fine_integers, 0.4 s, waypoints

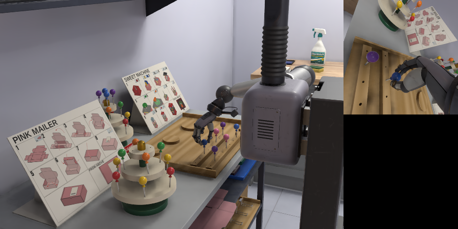R 363 -280 83, 0 0 -100, 68 73 0, 21, tips 12 20 104, 20 54 106, 5 55 106, -8 34 55. Base. Camera -163 1025 676, 43 -84 -32, -90 -44 -3
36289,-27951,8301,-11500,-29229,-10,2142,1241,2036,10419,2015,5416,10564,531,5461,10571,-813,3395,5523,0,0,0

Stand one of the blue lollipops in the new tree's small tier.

36284,-27964,13000,-11501,-29228,-7,392,1438,3784,10010,1905,4974,10311,531,4699,10266,-813,3397,5185,-29,4,0
